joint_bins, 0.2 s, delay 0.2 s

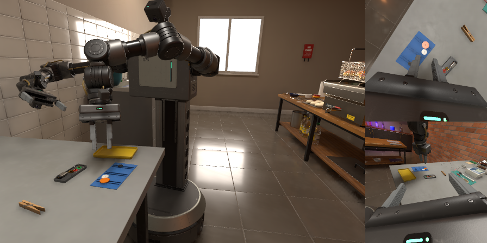R joints 67 68 -78 103 -10 30 -132, 571 -262 165, 38 91 -17, 87 -29 40, 110. L joints 105 -10 -123 55 -72 8 8, 691 65 91, 36 23 -90, 53 -85 0, 30. Torso joints 635. Camera 1166 453 335, -92 -27 -28, -29 96 2

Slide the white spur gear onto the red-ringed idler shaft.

128 128 128 128 128 128 128 255 124 127 126 119 129 133 123 69 128
